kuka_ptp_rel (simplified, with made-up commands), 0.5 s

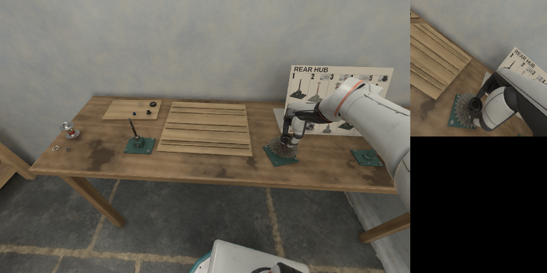R joints 9 -12 122 9 43 -44, 544 -10 117, 0 0 -100, 98 19 0, 25, tips 22 34 177, 21 96 178, 9 63 89, -15 60 80, -31 60 72. Torso joints 357. Base. Camera 18 176 604, 67 17 -72, 25 -97 0

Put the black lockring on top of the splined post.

PTP_REL {A1 0.29, A2 1.51, A3 -0.67, A4 0.87, A5 -0.81, A6 -0.70}
GRIP(9.8)
SET_ring({ring_x 0.3, ring_y 1.6, ring_z -0.9})
